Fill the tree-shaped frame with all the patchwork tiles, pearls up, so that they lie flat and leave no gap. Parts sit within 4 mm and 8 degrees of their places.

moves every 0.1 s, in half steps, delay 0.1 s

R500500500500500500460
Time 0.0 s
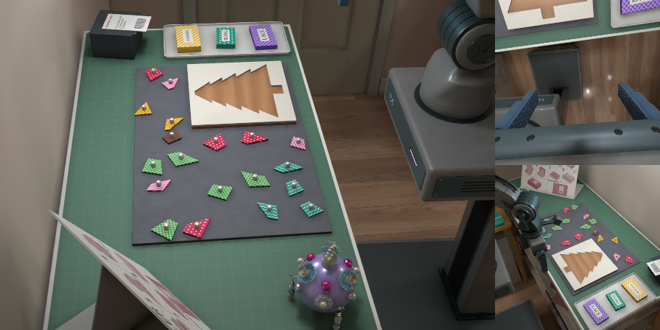C542 R554670585500600500493500600110e622572545

R495504489500504500460
R488512471500512500460
R477522448500522498460
R467532428500532500460
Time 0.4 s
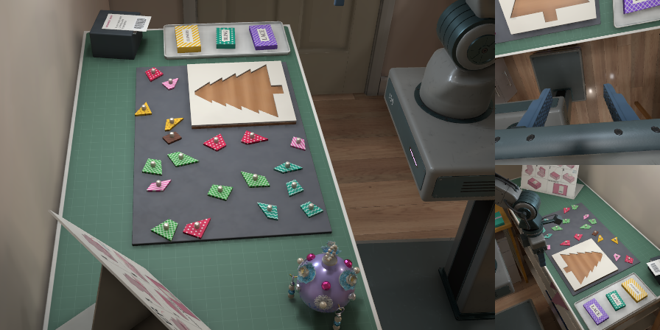C542 R551673579500600500501500600041e620572544

R456540407500540500485
R450544393500546500500
R448548388500548500500
R447548384500550500500
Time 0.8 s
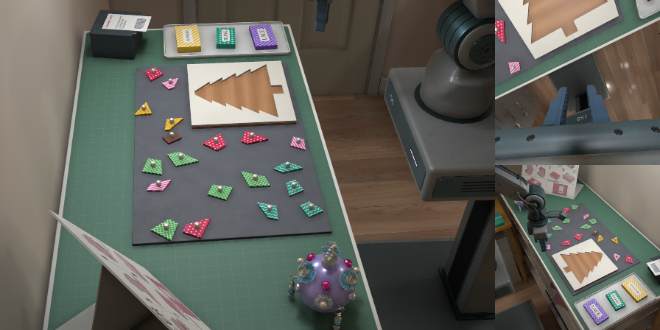C542 R540684554501600501538499593026e610572541

R447548384500550502500
R445548386498550502500
R445548384498550502500
R445548384498550500500
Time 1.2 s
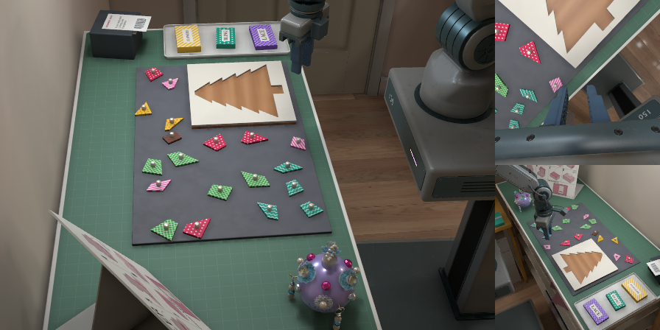C542 R529693533500600500566499576026e594575533

R445548384500548500500
R443548386500548502500
R446546388498548502500e440538421
R451542395498546502500
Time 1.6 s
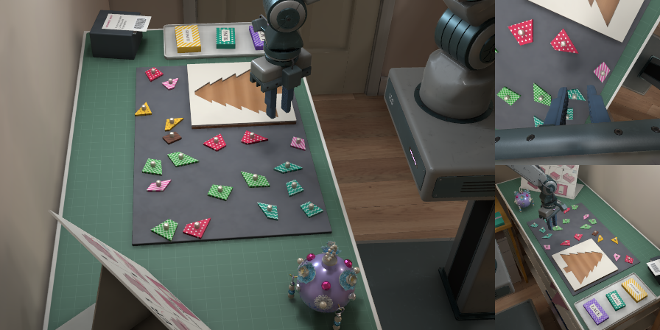C542 R518703508501600500588499547026e578582518

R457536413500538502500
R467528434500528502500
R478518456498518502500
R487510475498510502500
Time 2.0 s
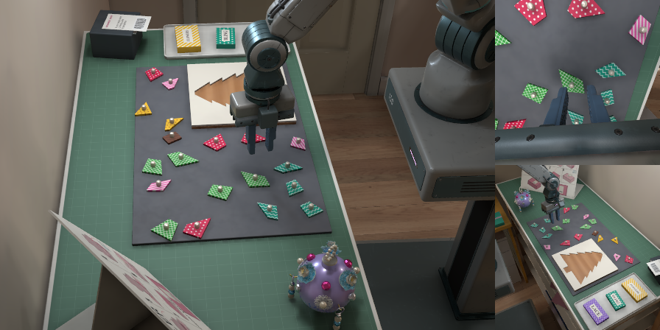C542 R511710493500600500596500527026e571589506

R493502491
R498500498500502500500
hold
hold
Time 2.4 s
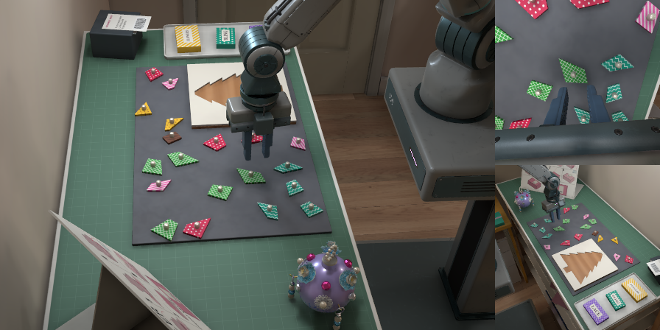C542 R510710492500600500597500524026e571590505

hold
hold
R491506509
R482514518
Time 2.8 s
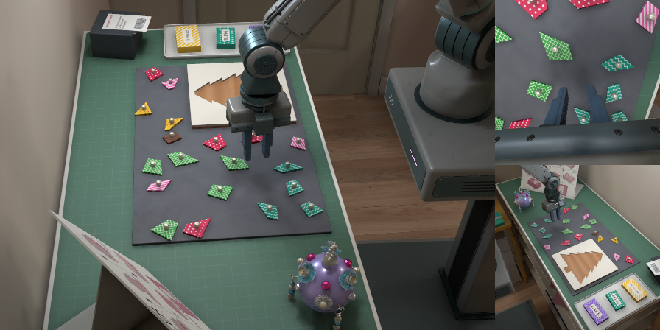C542 R509711492500600500597500525026e570590505

R470522532
R463526539
R465526539
R471522530
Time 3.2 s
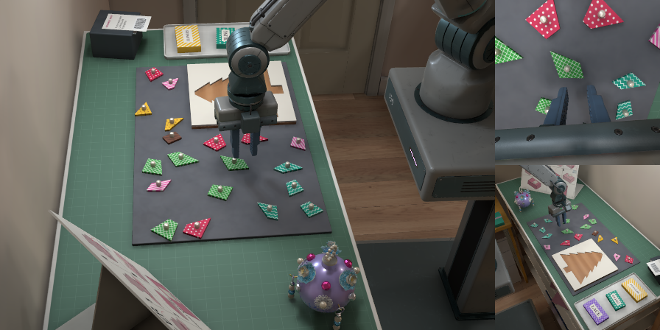C542 R502716500500600500597500525026e563594507

R482512518
R493506509
R497502504
hold
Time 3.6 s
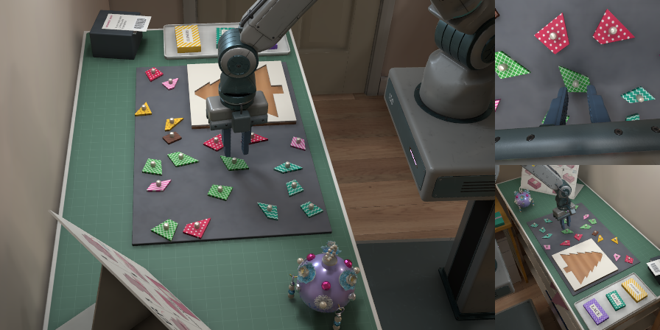C542 R500718502500600500597500525026e560595508

hold
hold
R498512502
R497526504
R497528504
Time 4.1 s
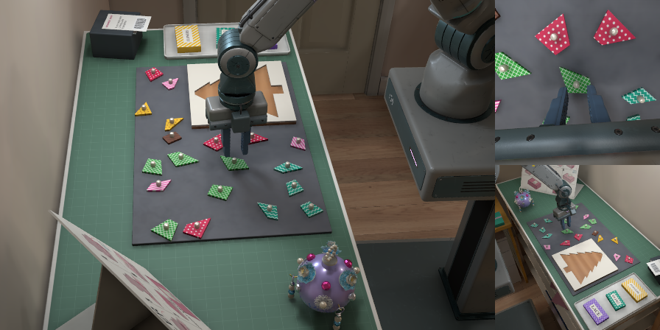C542 R499721503500600500597500524026e559597508

R500524502
R502516500
R500512500
hold
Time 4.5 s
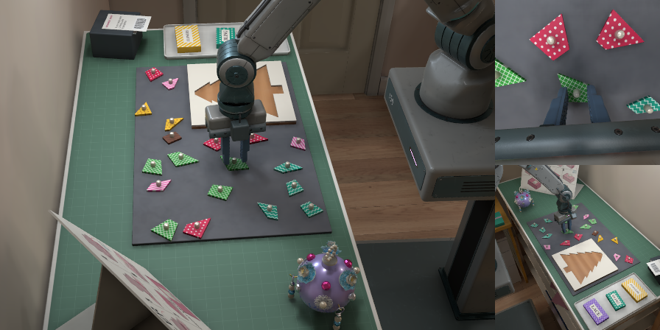C542 R499724503500600500597500525026e556599507

hold
R500498500500500500482
hold
R500500500
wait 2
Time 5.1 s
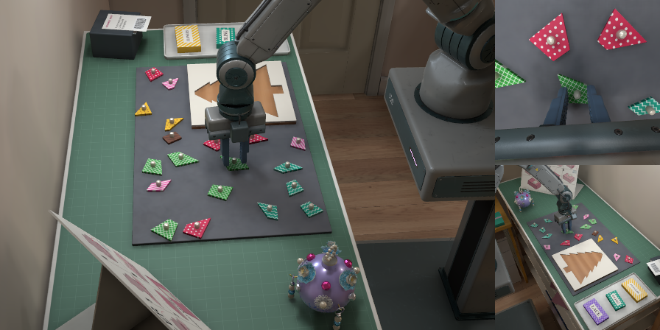C542 R499725503500600500597500525026e556599507

hold
hold
R500500500500500500497
hold
R500500500500500500497
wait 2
R500490500
R500480500
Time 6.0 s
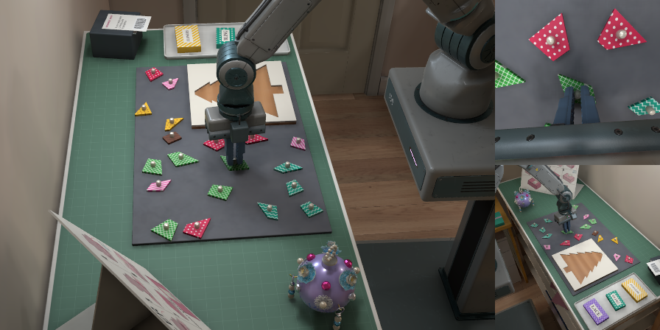C542 R499725503500600500597500525009e557599507

R500470502498498500500
R500464502498494500500
R503464510500484500500
R508470515500472500500
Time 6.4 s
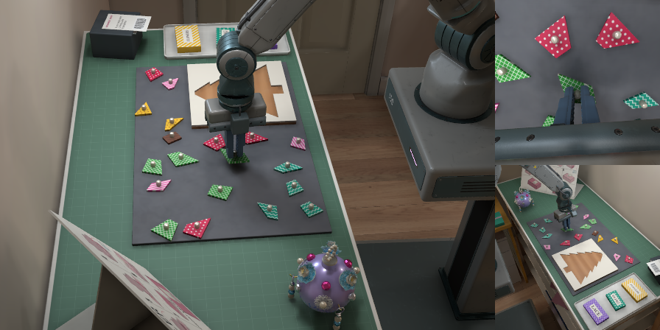C542 R499718504500600499596500528009e560595510

R511480525500454500500
R512488535500438500500
R515496542500424498500
R518498548500416498500
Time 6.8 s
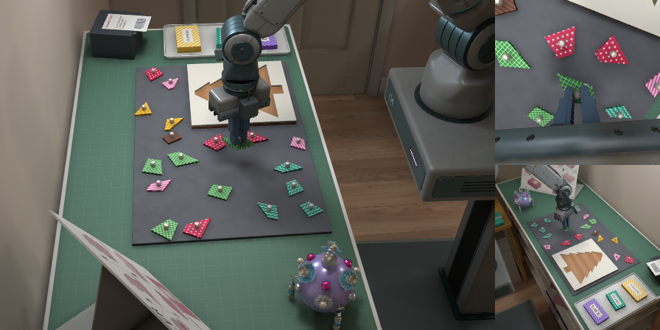C542 R502714510500600499579501562009e562591518

R520500548500414500500
R520500548500412500500
R520500548500412500500
R518500548500412500500
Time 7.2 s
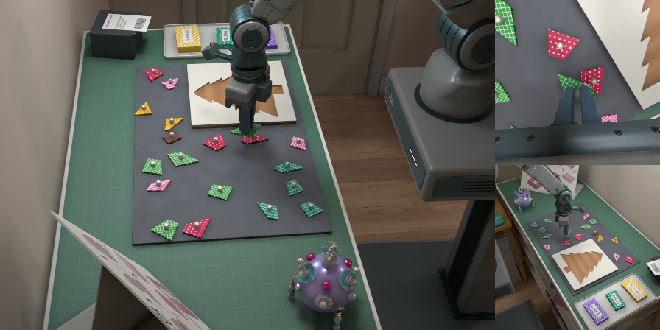C542 R506714520500600499525501597009e563588529

R520500548500412500500
R518500548500412500500
R518500550500412500500
R520500550500412500500
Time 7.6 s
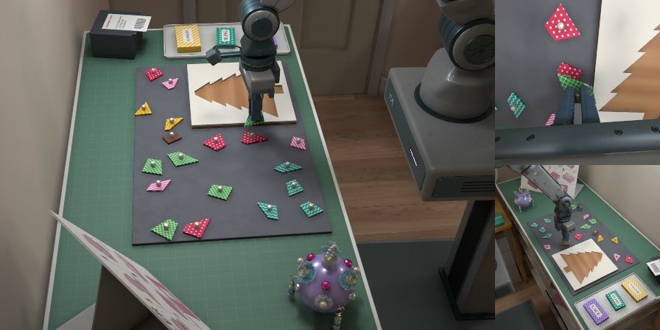C542 R510714530500600499461500592009e565586539

R518500548500412500500
R518500546500414500500
R518504544500418500500
R517508540500424500500
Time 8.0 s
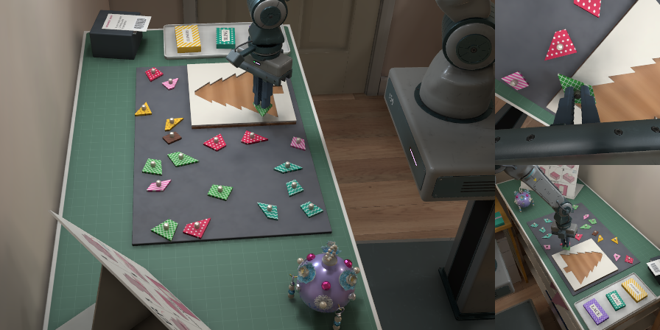C542 R514714541500600499413500550009e568586549

R512510533500440500500
R509512525500456500500
R508512515500472500500
R503510508500486500500
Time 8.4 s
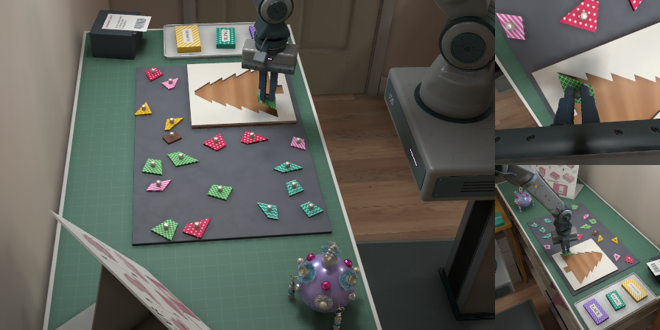C542 R517717548500600499401500511009e568586555

R500506502500494500500
hold
hold
hold
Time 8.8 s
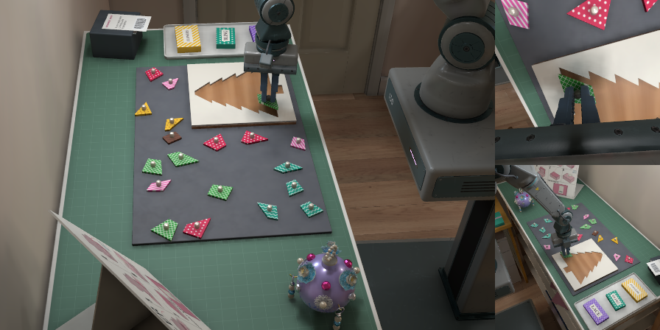C542 R517718548500600499400500507009e567587556

R498506500502502500500
R498514498
R498518498
R500518500500502500500
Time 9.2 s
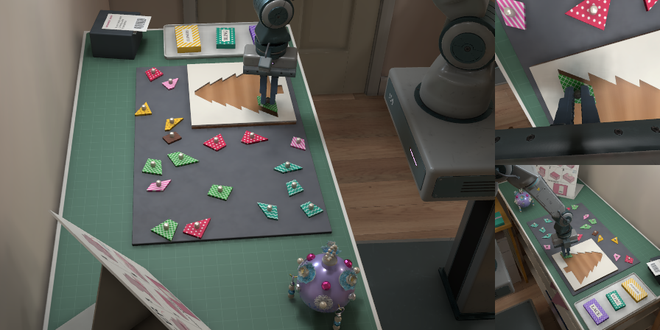C542 R517720548500600500400500507009e565588555

R500514500
R500510500
R502508498
R503506496
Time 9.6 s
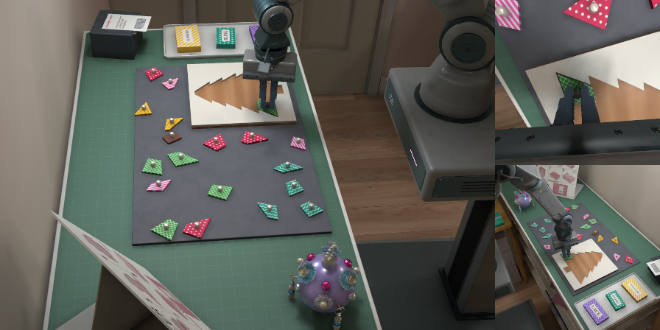C542 R517723548500600500400500508009e563589555

hold
R502502498
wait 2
R499502504
R497502506
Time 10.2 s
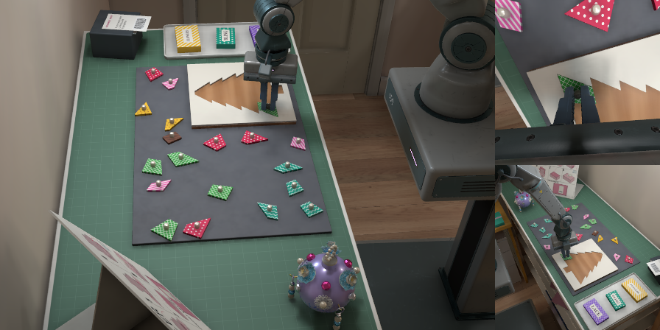C542 R517723547500600500400500508009e563590555

R495502507
R494502503
R496502499
R498502496
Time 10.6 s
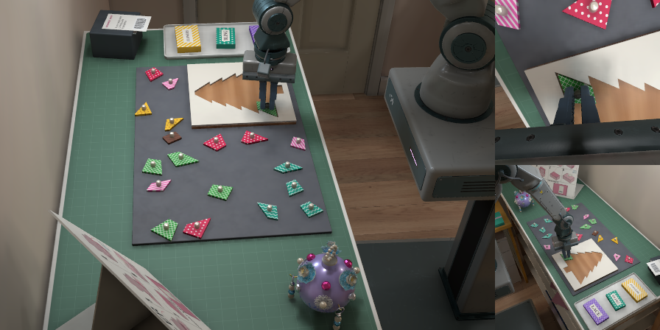C542 R516723548500600500400500508009e563590556

R499502494
R501502496
R503502496
R506502497
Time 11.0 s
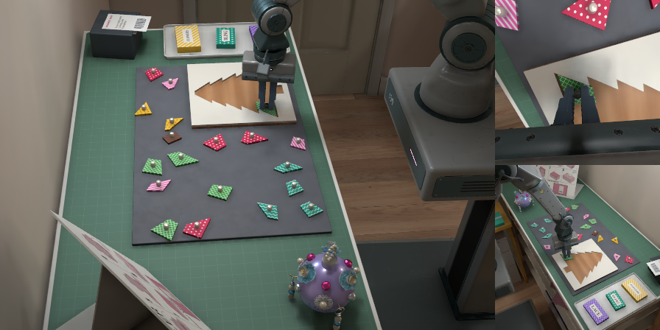C542 R516723548500600500400500508009e563590555

R506502499
R504502501
R502502504
R500502504
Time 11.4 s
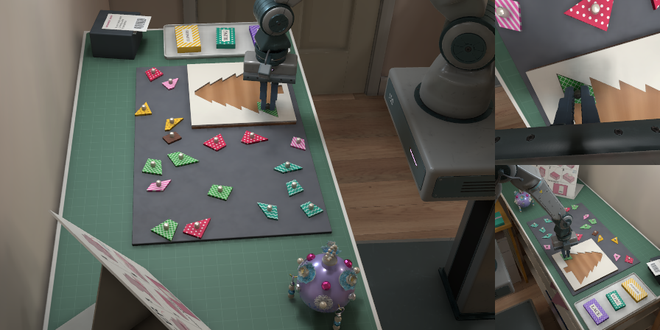C542 R517723548500600500400500508009e563589555

R499502504
R497502504
R496502500
R498502498
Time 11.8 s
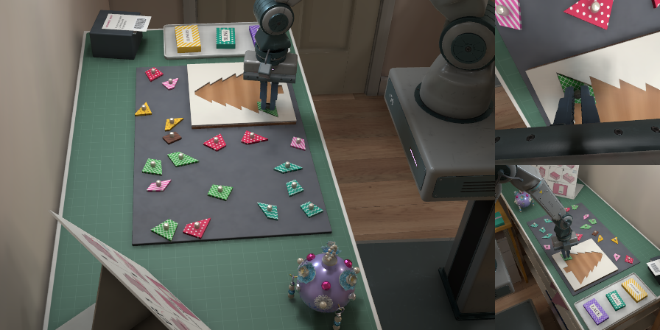C542 R517723548500600500400500508009e563590556

hold
R500502498
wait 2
R500502498500500500511
R500500498
hold
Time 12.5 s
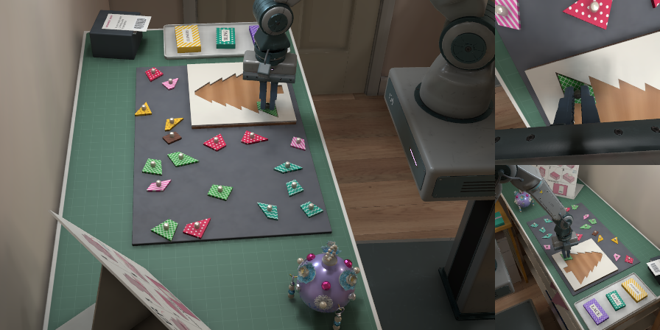C542 R517723548500600500400500508020e563590555

hold
hold
hold
R500492500
R500486500
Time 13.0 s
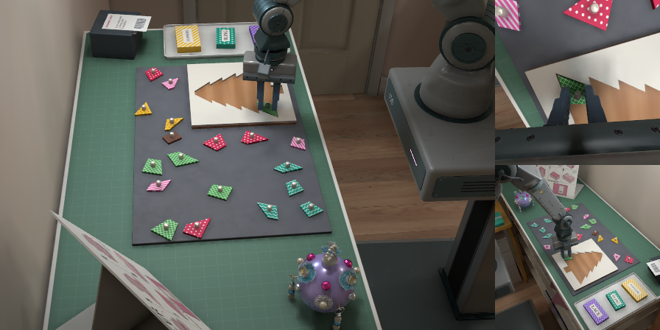C542 R517722548500600500400500508020e563589555

R500484500
R500486500500500500480
R500490502
R500494504
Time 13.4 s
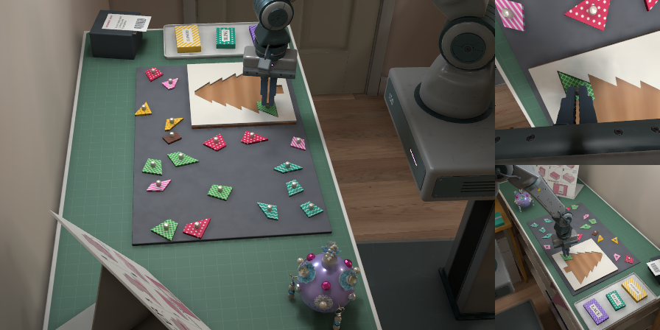C542 R517719548500600500400500508000e566588555

R500500502
R500504500
R500508500
R500510500
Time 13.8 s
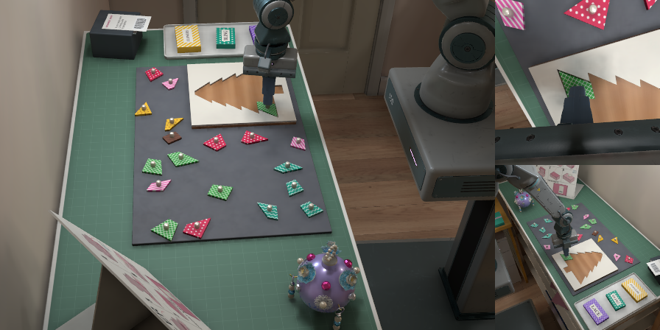C542 R517720548500600500400500508000e565588555

hold
hold
R500498502
R500494502500500500520
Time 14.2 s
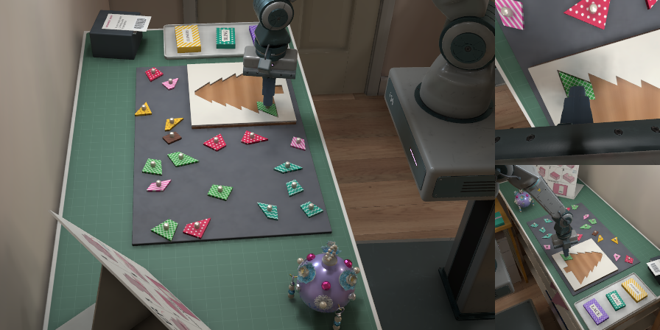C542 R517720548500600500400500508000e565588555

R500492502
hold
hold
hold
R500502500
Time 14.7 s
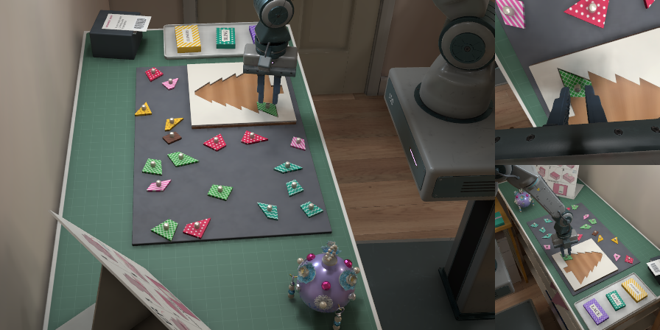C542 R517719548500600500400500508020e566588555

R500506500
R500512500
R500514500
R500512500
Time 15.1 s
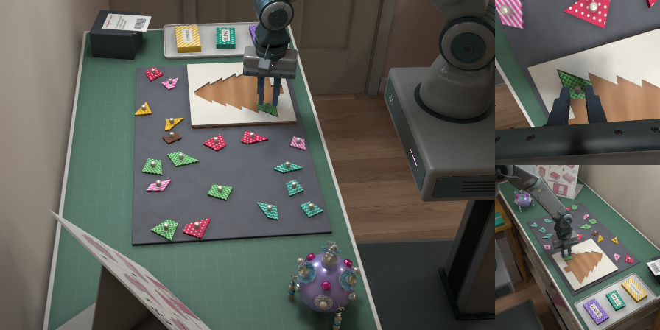C542 R517721548500600500400500508020e564589556

R500508500
hold
R500502500
R500500500500500500487
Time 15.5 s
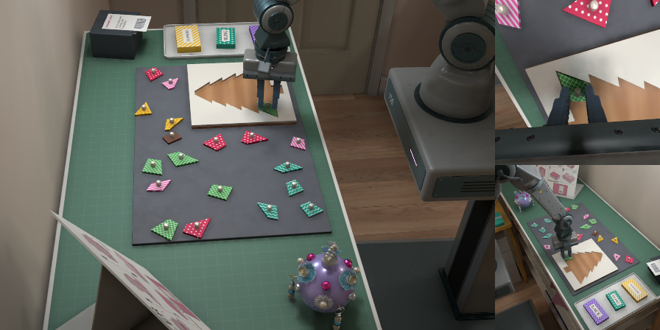C542 R517722548500600500400500508019e564589556

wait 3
R500500500500500500497
R500500500500500500497
hold
hold
R500494500
R500486500
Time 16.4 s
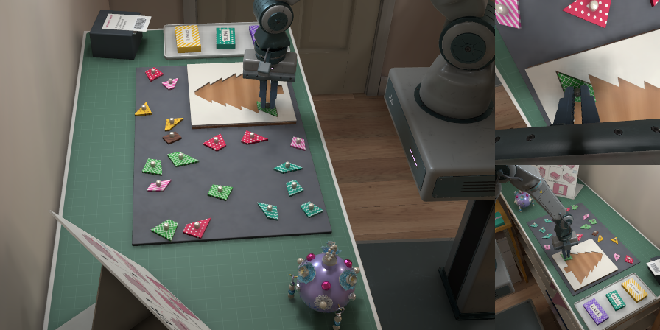C542 R517722548500600500400500508009e564589556

R500476498
R499472492
R498474480
R496478464
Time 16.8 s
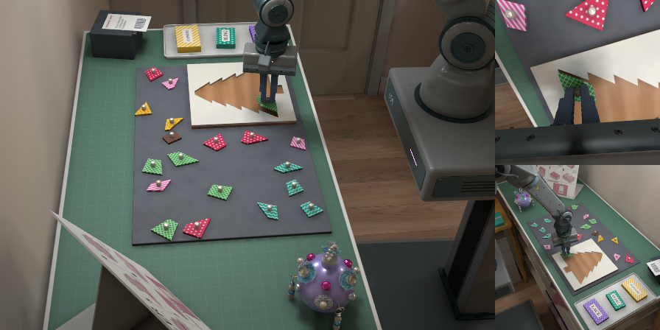C542 R517717546500600500400500508009e568586554

R492484438
R492490416
R490496401
R486500391
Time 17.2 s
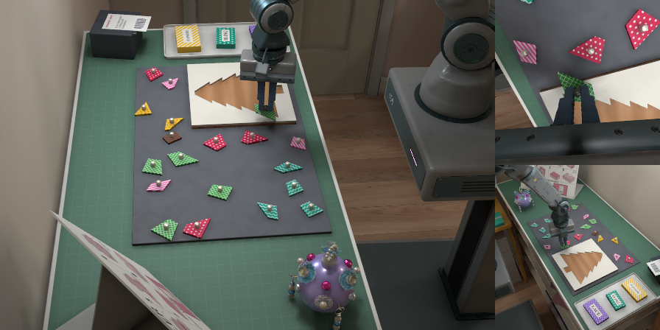C542 R514714530500600500400500508009e566586546

R486500387
R486500387
R489504393
R490508403
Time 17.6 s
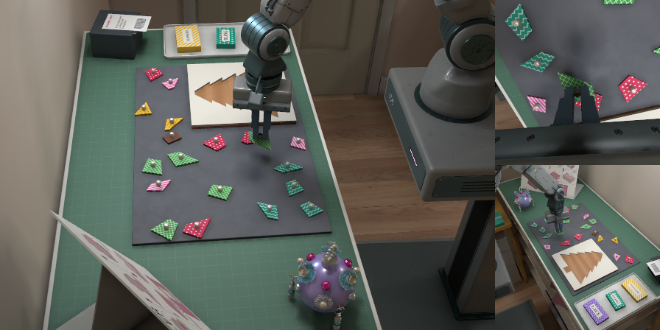C542 R511714505500600500400500508009e561589535

R490510423
R493510442
R496510466
R498512482
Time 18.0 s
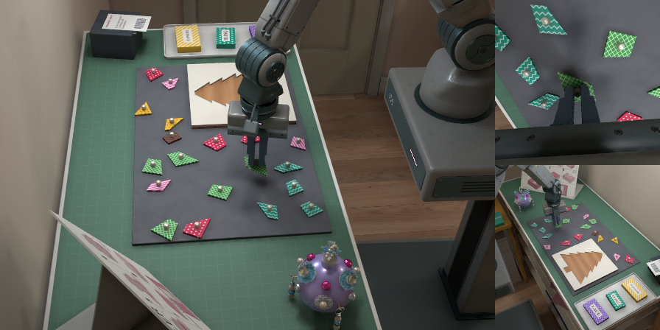C542 R510717492500600500400500508009e557593528

R499520494
R500526498
R500528500
R500526502
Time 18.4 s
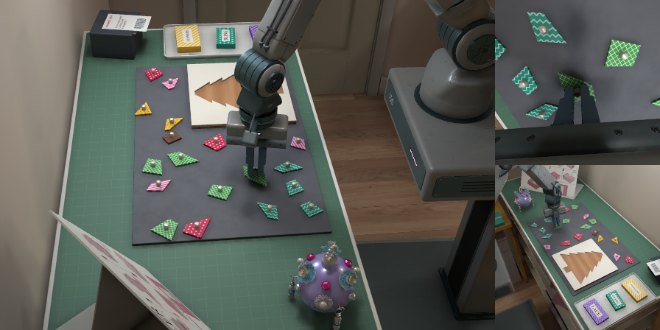C542 R510722491500600500400500508009e554595526

R500520502
R500512500
R500506500
R500506500500498500516
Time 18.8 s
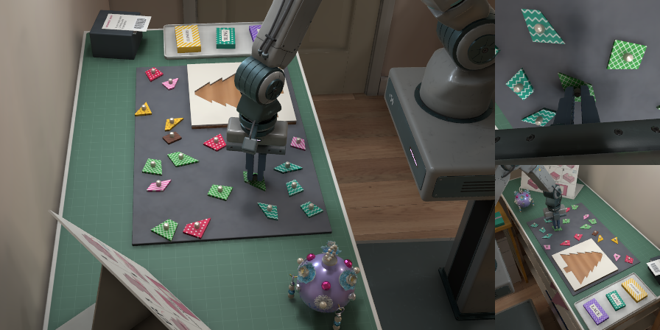C542 R510724491500600500400500508009e553597525

hold
hold
hold
R500498500
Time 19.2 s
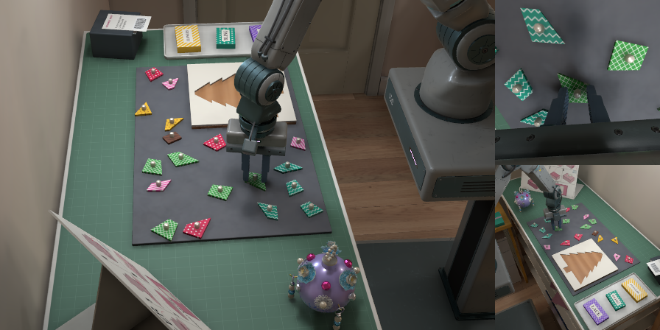C542 R510725491500600500400500508025e552597525

R500488500
R500476500
R500466500
R500464500
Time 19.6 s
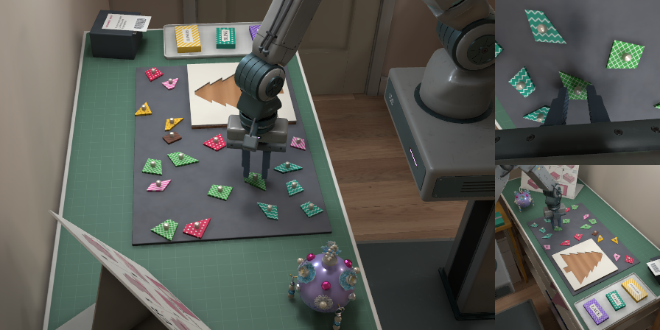C542 R510720491500600500400500508025e555595527

R500478500
hold
R500500500
hold
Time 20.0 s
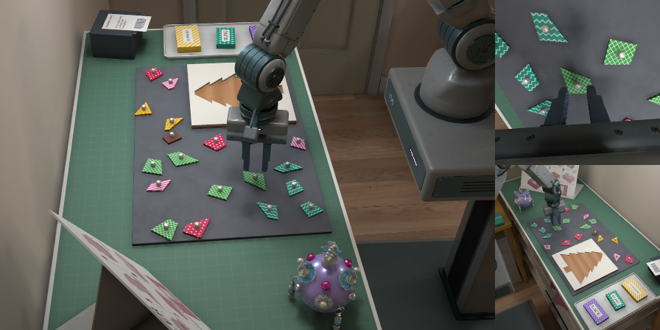C542 R510718491500600500400500508025e556593527

R500502500
R500514500
R500524498
R500528498
R500524500
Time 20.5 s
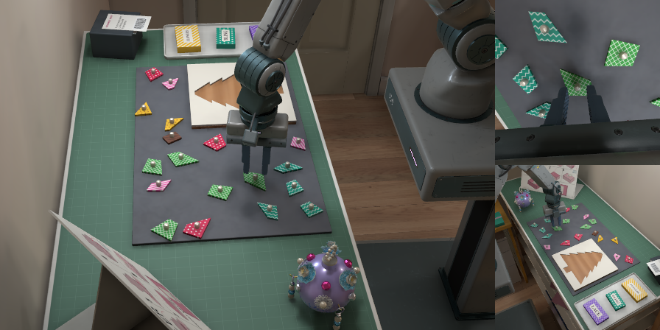C542 R510721491500600500400500508025e554596526

R500518502
R500510500
R500506500
R500502500
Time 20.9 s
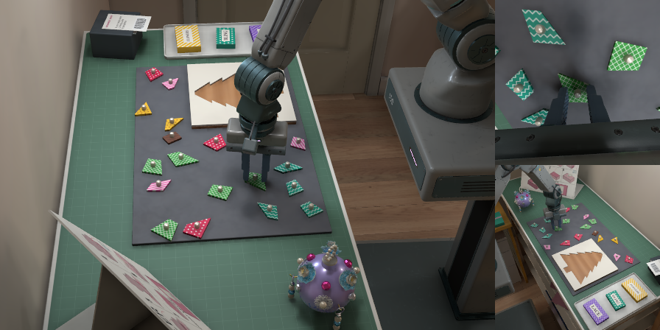C542 R510725491500600500400500508025e552597525

hold
R500498500500500500482
hold
R500500500
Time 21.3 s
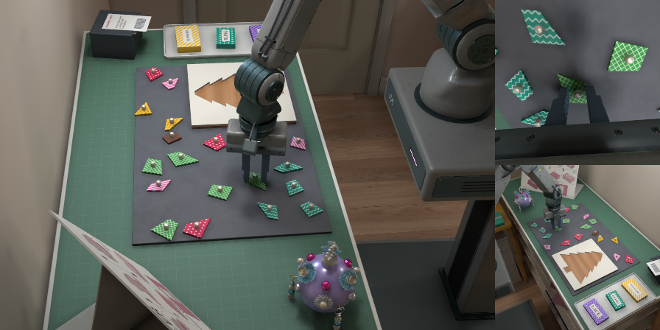C542 R510725491500600500400500508009e552597525

hold
R500500500500500500497
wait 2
R500490500
R500480500
R500470504
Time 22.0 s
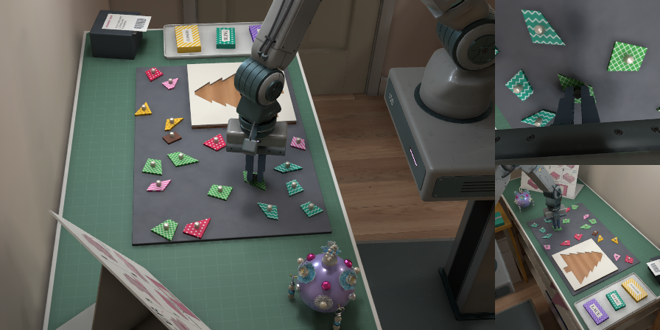C542 R509723491500600500400500508009e553596526

R501466508
R503466522
R505470538
R508478562
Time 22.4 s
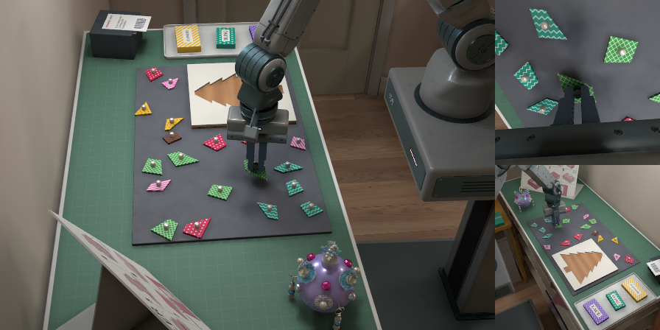C542 R510716494500600500400500508009e558591530

R510488581
R510496599
R512498609
R514500613
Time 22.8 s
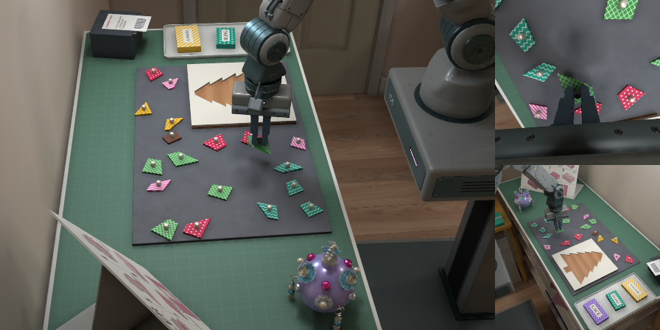C542 R512714513500600500400500508009e563587540

R514500613
R513504607
R512506597
R508510578
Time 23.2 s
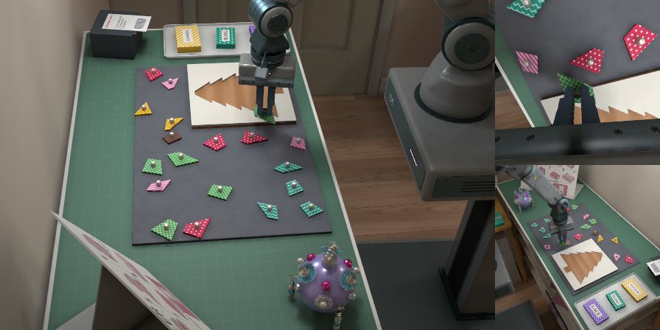C542 R515715536500600500400500508009e568586551

R505512558
R504514536
R502510518
R501506506
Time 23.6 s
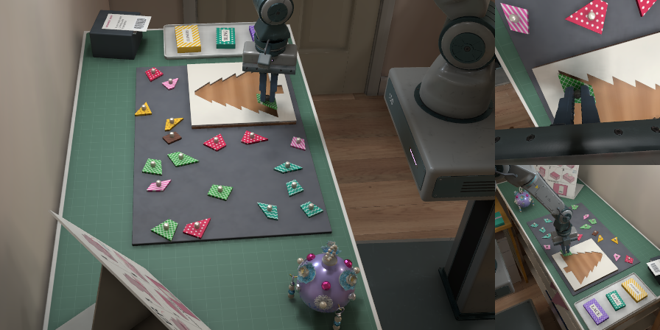C542 R517717548500600500400500508009e567587555

hold
hold
hold
R500506500
